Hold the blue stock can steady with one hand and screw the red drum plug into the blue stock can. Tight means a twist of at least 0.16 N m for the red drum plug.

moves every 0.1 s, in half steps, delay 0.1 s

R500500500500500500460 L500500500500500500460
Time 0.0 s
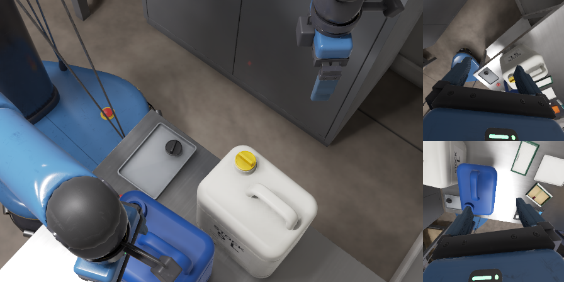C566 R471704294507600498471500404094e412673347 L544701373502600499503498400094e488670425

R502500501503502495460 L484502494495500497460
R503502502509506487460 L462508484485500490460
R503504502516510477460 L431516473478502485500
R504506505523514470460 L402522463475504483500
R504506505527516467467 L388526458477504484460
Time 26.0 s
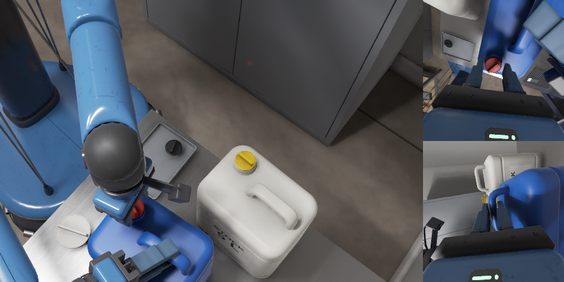C566 R486726304577532555482594472019e399689337 L469728322500600500465500406042e451679400

L502500501500392500500
L502500501500392500500
L500500500500392500500
L500500500499392502500
L501500498499390502500
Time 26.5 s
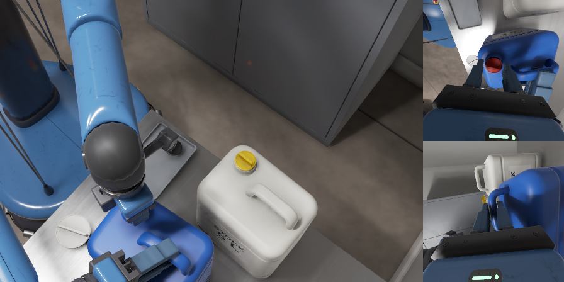C566 R486726304577532555482594472019e399689337 L469728322500600500564500423042e451679400

L501500498500390500500
L500500500500392500500
L500500500500392500500
L500500500500392500500
L500500500500392500500
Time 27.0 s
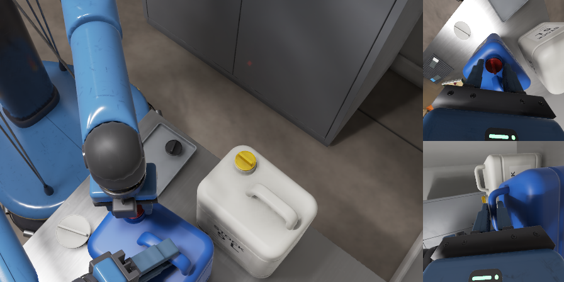C566 R486726304577532555482594472019e399689337 L469728322500600500599500517042e451679400

L500500500500392500500
L500500500500390500500
L500500500499390502500
L502500501499392502500
L503500499500392500500
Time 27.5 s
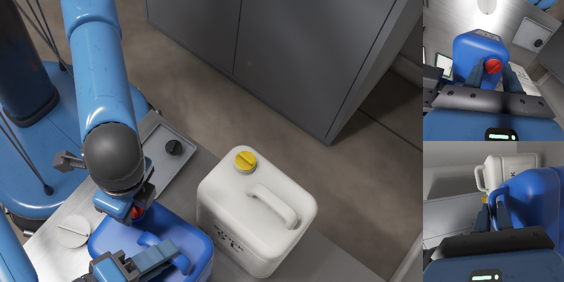C566 R486726304577532555482594472019e399689337 L469728322500600500534500594042e451679400

L501500498500392500500
L498500499500392500500
L500500500500392500500
L500500500500392500500
L500500500500392500482
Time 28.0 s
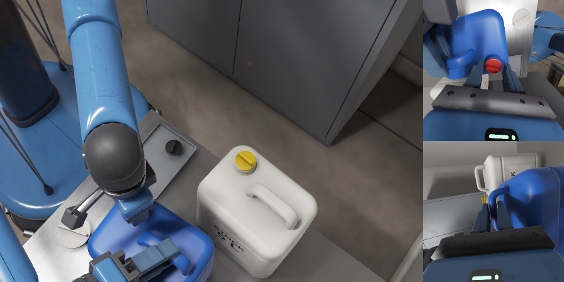C566 R486726304577532555482594472019e399689337 L469728322500600500436500577042e451679400

L500500500500392500500
L501500498500398500500
L501500498500438500500
L500500500500480500500
hold
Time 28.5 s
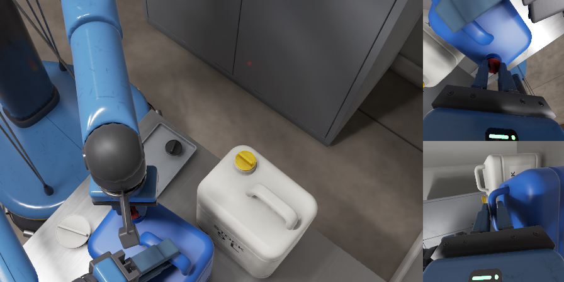C566 R486726304577532555482594472019e399689337 L469728322500600500400500499024e451679399

L500500500500500500476
hold
hold
L499500502
hold
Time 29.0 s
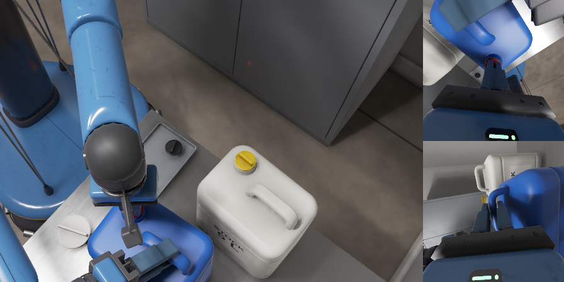C566 R486726304577532555482594472019e399689337 L469728322500600500400500497004e451679399

hold
L499500502500546500504
L499500502500594500500
L499500502500608500500
L499500502500610500500
L500500500500610500500
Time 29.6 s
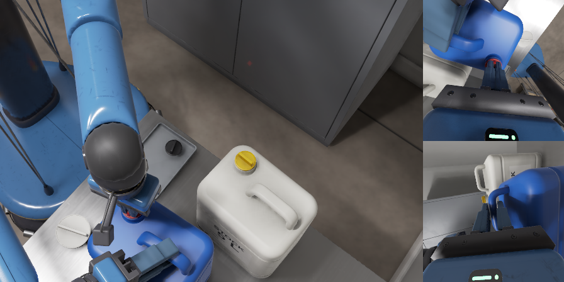C566 R486726304577532555482594472019e399689337 L469728322500600500413500550004e451679400

L502500501500610500500
L502500501500610500500
L500500500500608500500
L500500500500608500500
L501500498500610500500
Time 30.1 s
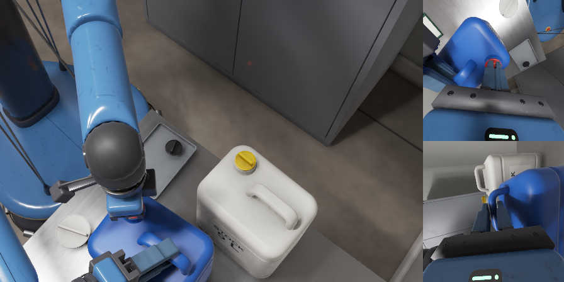C566 R486726304577532555482594472019e399689337 L469728322500600500501500600004e451679400

L501500498500610500500
L501500498500608500500
L501500498500608500500
L501500498500608500500
L501500498500610500500
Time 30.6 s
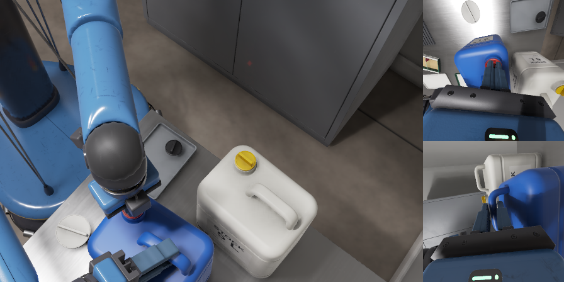C566 R486726304577532555482594472019e399689337 L469729323500600500587500550004e451679400

L499500497500610500500
L499500497500608500500
L499500497500608500500
L498500499500610500500
L498500499500610500500
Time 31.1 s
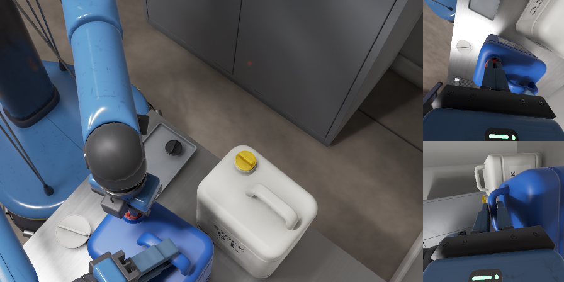C566 R486726304577532555482594472019e399688337 L469729323500600500586500450004e451679400

L498500499500608500500
L498500499500608500500
L498500499500608500500
L497500501500610500500
L497500501500610500500
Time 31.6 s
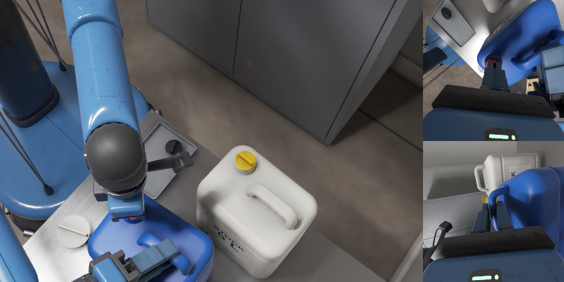C566 R486726304577532555482594472019e399689337 L470729322500600500500500400004e451679400

L497500501500608500500
L497500501500608500500
L499500502500602500538
L499500502500564500500
hold
